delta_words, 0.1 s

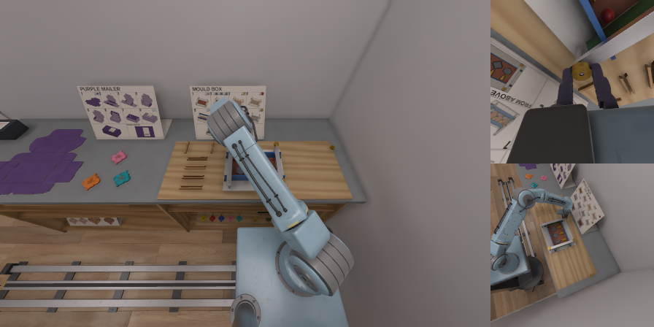R -71 649 619, 0 100 0, -45 0 -89, 26. Base. Head 0 54. Camera 741, 0 81 59, 100 0 0

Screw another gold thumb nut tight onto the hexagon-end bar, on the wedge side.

R right 5 down 1 near 4 cw 27 close 10 B500500500
